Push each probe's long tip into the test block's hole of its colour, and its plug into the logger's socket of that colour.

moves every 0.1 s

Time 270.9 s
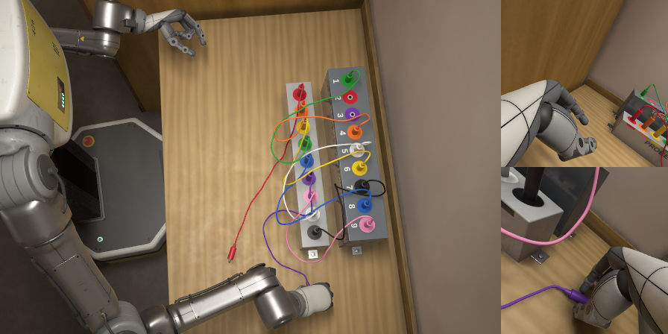C576 R538861254499600500598501519012t515531634i518570635m507548569r489545563e430789234 L462825414566551444436500423013t515470634i517429635m507453580r489456571e325814423

Rt500498501i498507500m500500506r500497507
Ri498503500m500500507r500499506
Rt500501500i499501500m500500502
R499497501497500499500i499499500m499500502
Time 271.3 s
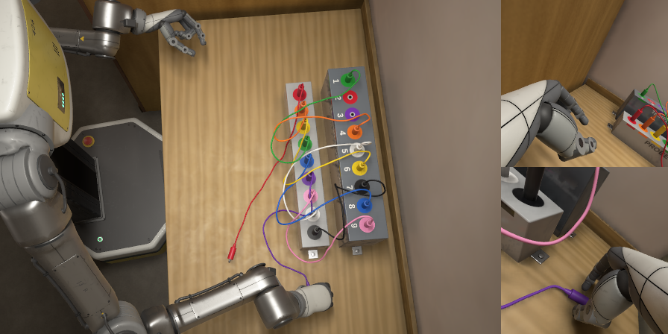C576 R538861254499600499598501519015t515530634i516575635m507548576r489543571e430789234 L462825414566551444436500423013t515470634i517429635m507453580r489456571e325814423

R499491502491499498500t501505499i501496500m499499503
R498489504485499497500t501512497i502489498m500499501r500500498
R498490505482500496500t502518495i503483495m500500497r500500497
R498494505481500496500t499496501i499500501m500500502r500500501
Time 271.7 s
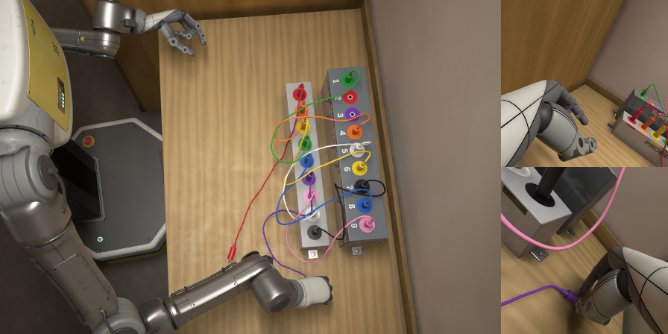C576 R538858255504598479598500519000t518543631i518562632m507547576r489543569e429792236 L462825414566551444436500423013t515470634i517429635m507453580r489456571e325814424

R499496505481500496500m500500502
R499496505480500496500m500499503
R498497505480500496500i500503500m500501502
R498497505480500496500e504509512
